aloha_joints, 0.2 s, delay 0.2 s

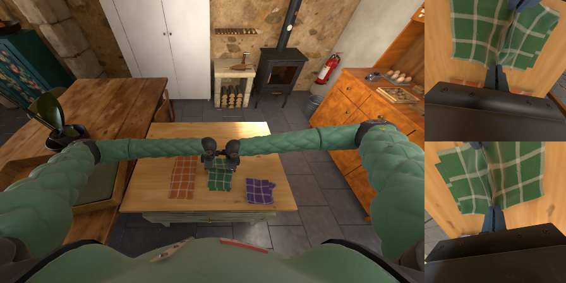R joints 68 41 -107 117 59 -69 -4, 560 -100 840, 0 4 -100, 100 -4 0, 2. L joints 56 33 -91 113 56 -81 -10, 571 11 845, 0 -4 -100, -100 4 0, 3. Torso joints 853. Base. Head 0 50. Camera 142 -1 1607, 64 0 -77, 0 -100 0
[0.977, 0.573, -1.593, 1.964, 0.973, -1.413, -0.178, 0.03, 1.189, 0.709, -1.867, 2.037, 1.038, -1.205, -0.063, 0.02, 0.853, 0.000, 0.000, 0.000, -0.002, 0.872]

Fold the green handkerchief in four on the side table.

[0.998, 0.579, -1.578, 1.988, 0.999, -1.438, -0.182, 0.00, 1.214, 0.718, -1.854, 2.060, 1.066, -1.224, -0.057, 0.02, 0.854, 0.000, 0.000, 0.000, -0.002, 0.872]
